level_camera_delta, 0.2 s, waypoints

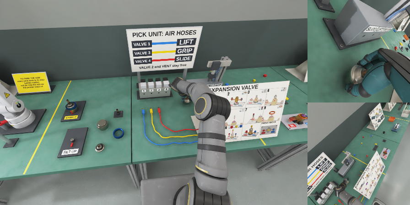R 218 640 623, 0 100 0, 89 0 46, 30, tips 13 17 104, 18 60 105, 3 60 105. Base. Camera 656, 0 72 69, 100 0 0

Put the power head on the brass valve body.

R484440498500479500485t501513498i499491498m501496499 B500500500
